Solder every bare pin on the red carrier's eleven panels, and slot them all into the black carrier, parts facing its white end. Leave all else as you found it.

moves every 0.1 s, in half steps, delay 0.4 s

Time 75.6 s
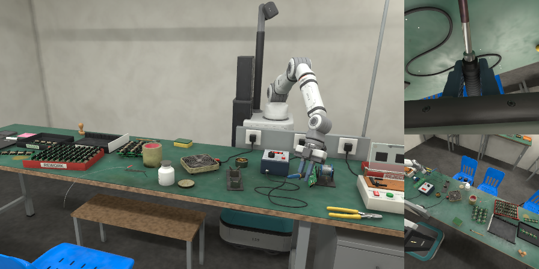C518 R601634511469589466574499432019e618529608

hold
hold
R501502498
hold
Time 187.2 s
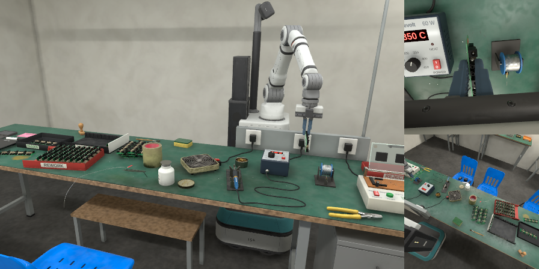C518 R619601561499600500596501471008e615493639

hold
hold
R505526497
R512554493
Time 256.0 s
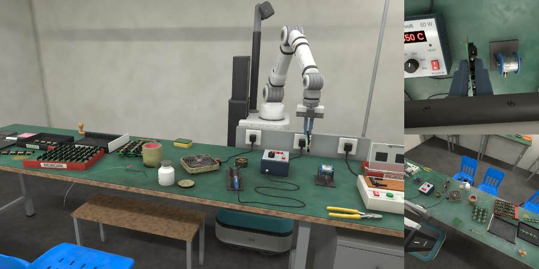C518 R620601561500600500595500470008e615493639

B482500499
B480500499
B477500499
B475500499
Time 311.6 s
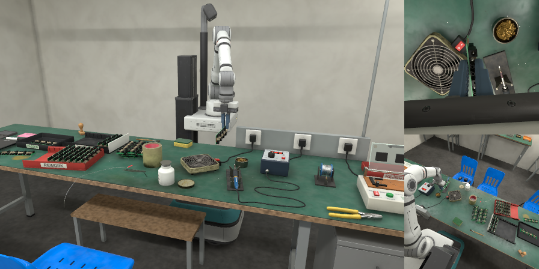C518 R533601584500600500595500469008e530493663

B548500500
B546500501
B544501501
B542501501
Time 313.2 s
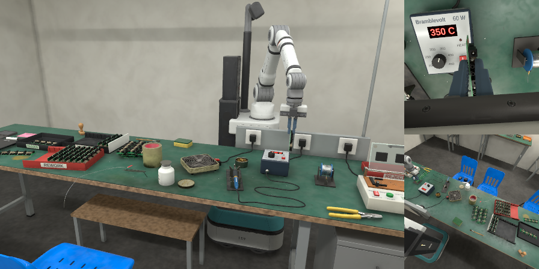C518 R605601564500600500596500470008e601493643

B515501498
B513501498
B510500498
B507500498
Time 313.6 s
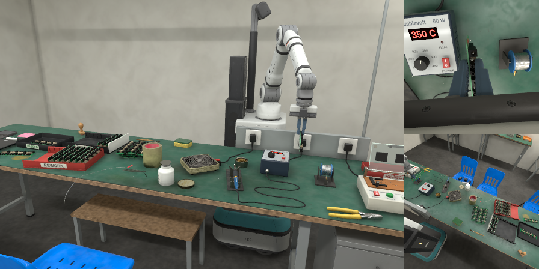C518 R614601562500600500596500470008e610493640

B505500499
hold
hold
hold
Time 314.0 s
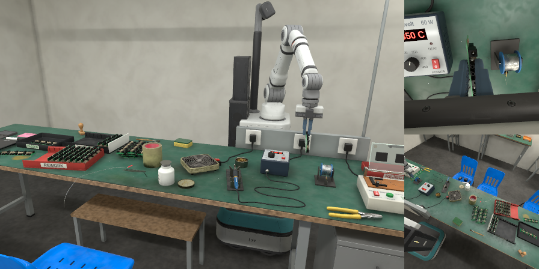C518 R620601560500600500596500470008e615493639

hold
hold
B500500500
hold
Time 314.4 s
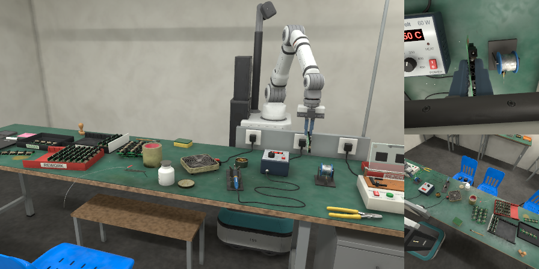C518 R621601560500600500596500470008e617493638

hold
hold
hold
hold
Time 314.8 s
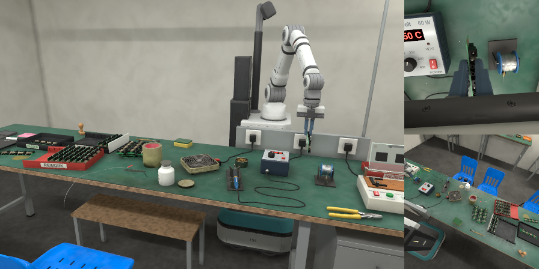C518 R621601560500600500596500470008e617493638

hold
hold
hold
hold
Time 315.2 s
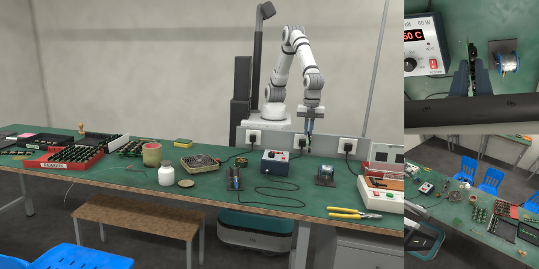C518 R621601560500600500596500470008e617493638

hold
hold
hold
hold
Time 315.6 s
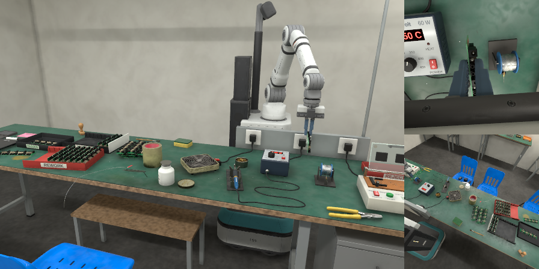C518 R621601560500600500596500470008e617493638

hold
hold
R505524497
R508552494
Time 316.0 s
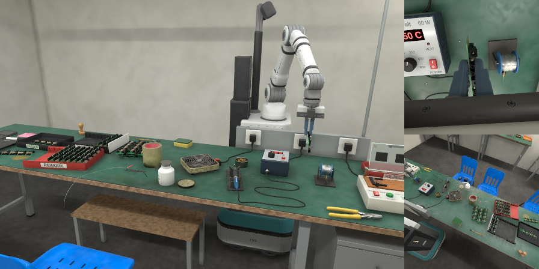C518 R621601560500600500596500470008e617493638

R513578491
R515586492
R512576495
R507556496
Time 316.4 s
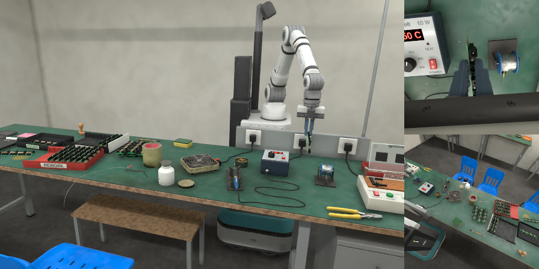C518 R621603560500600500596500470008e617493638

R505528497
R502510499
hold
hold
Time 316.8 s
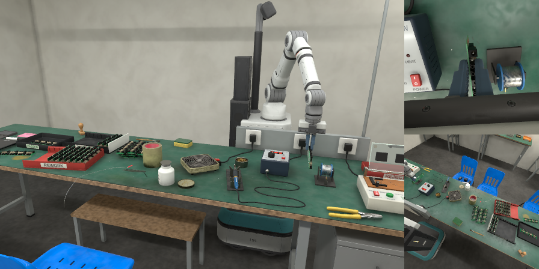C518 R624620558500600501596500471008e619500629

hold
hold
hold
R500498500
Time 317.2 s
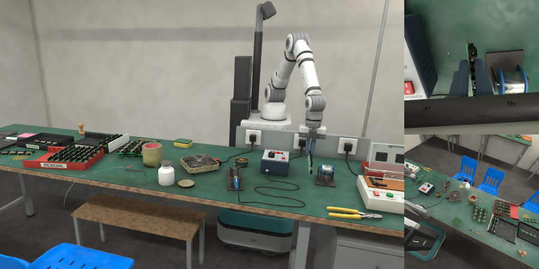C518 R624624558500600500596500470008e619502626

hold
hold
hold
hold
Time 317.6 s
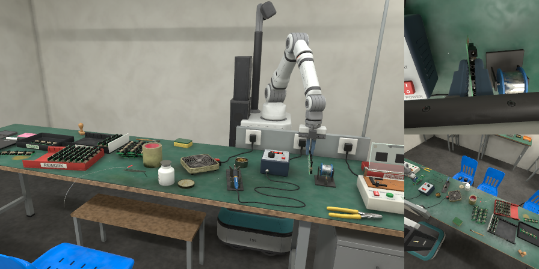C518 R624624558500600500596500470008e619502627

hold
hold
hold
hold
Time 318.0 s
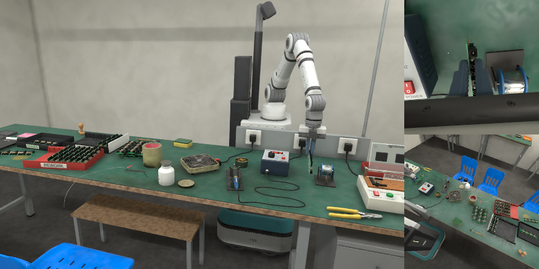C518 R624624558500600500596500470008e619502627

hold
hold
hold
hold
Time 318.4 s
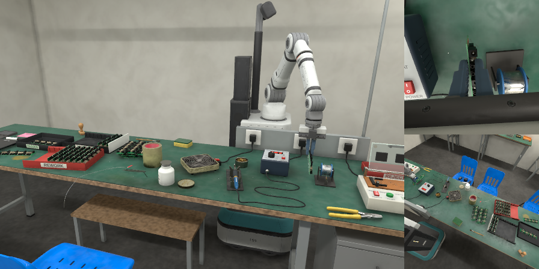C518 R624624558500600500596500470008e619502627

hold
hold
hold
R500500500499500502500
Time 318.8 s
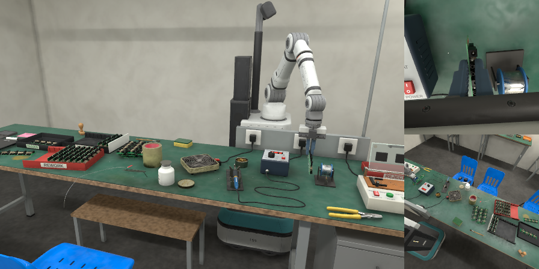C518 R624624558500600500596500470008e619502627

R502506501503500511500
R504510499508500523500
R507514498510500530500
R507514498510500532500
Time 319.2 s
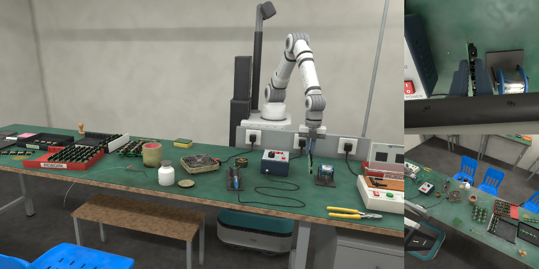C518 R624624558500600500596500470008e619502627

R504512499509500534500
R504512499509500534500
R507512498509500534500
R507512498509500534500
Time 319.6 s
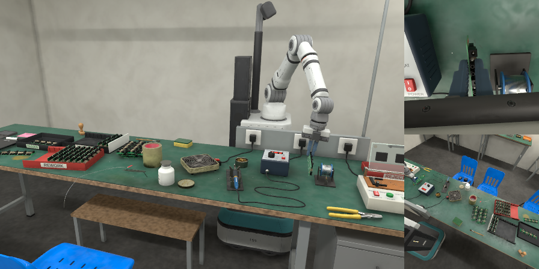C518 R625625558486599505595515471008e624505624

R507512498510500532500
R507514498510500532500
R511526497510500532500
R516538496510500530500
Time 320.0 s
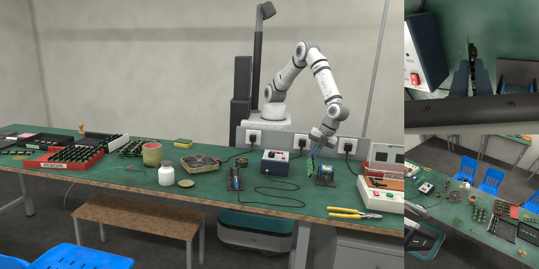C518 R626628558462592511588539473008e632513619

R514538495507500521500
R509530496503500511500
R504522499
R502518501
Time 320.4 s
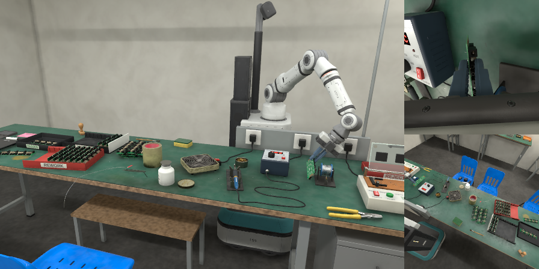C518 R628632557442579518576561476008e640524613

R500510500500500500500
R500502500500500500516
hold
hold
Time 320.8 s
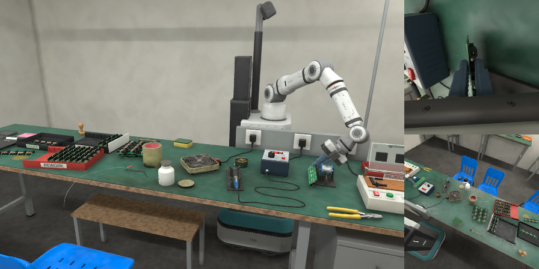C518 R630639556434572520569569478008e645534609

hold
R502496499
R516480494
R527460491499500496500
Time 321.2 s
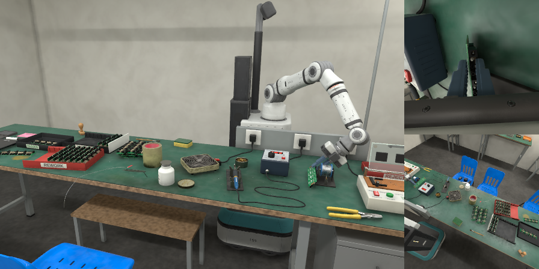C518 R630640556434572521569569478015e645535609

R522444494496500484500
R507436498490500475500
R490432499488500468500
R477436500489498466500
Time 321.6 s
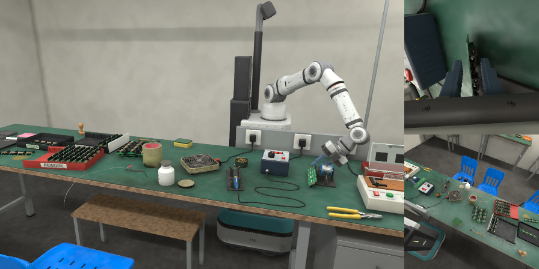C518 R631638556434572521569569478024e646534609

R452448495489496466500
R427462488488494470512
R408478481487492478500
R398492478490490485500
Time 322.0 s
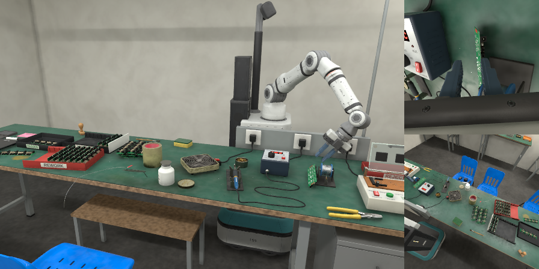C518 R634625555447583516579556475024e641521615

R392500477491490487500
R390502476491490487500
R392500477489490489500
R394500479489490489500
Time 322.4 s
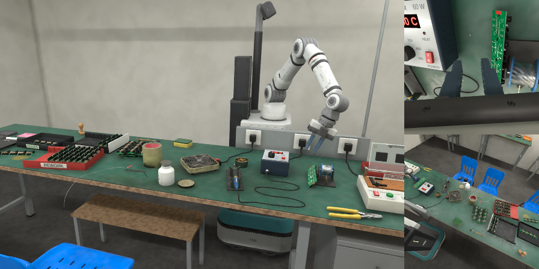C518 R620617552466594506590535475029e627507622

R394500479491490487500
R392500477491490487500
R392504477491492489500
R394506479489492489500
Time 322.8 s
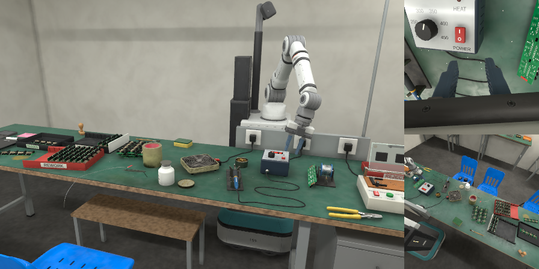C518 R597617547475597498595524480036e613505623

R396516479491490489500
R396524479490490491500
R398536478492492492500
R403540482494494492500
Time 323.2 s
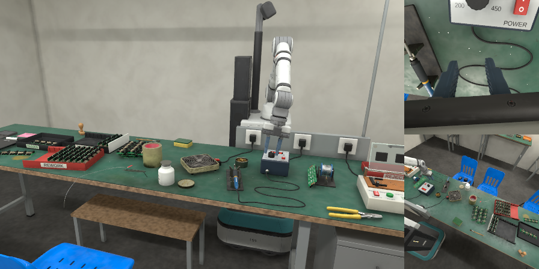C518 R574618542485598490598513485036e599507623

R419538484494496492500
R439530487495496495500
R467516493
hold
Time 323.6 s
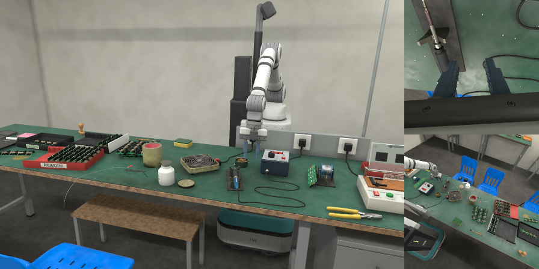C518 R552623537494598483600505491036e584515621

R500498500498500501500
hold
hold
hold
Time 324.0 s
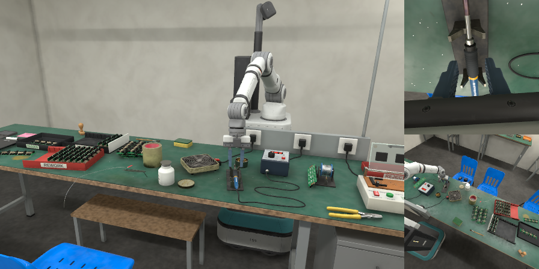C518 R539629534499598480600500494036e575525618

hold
hold
hold
hold
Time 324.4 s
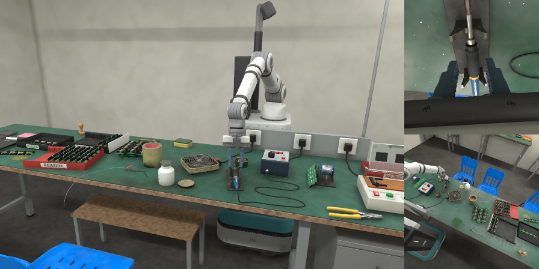C518 R538629534499598479600500494036e575524618

R500500500
hold
hold
hold
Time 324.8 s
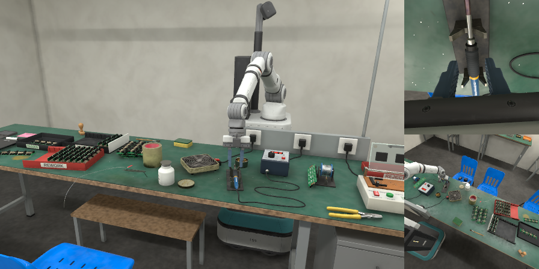C518 R538629534499598479600500494036e575524618

hold
hold
hold
hold
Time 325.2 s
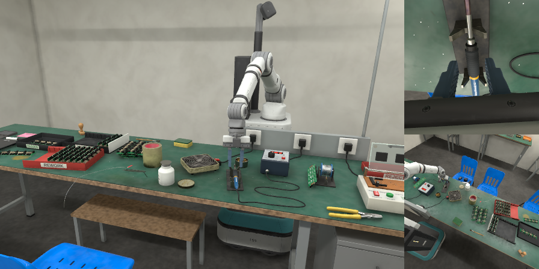C518 R538629534499598479600500494036e575524618

hold
hold
hold
hold
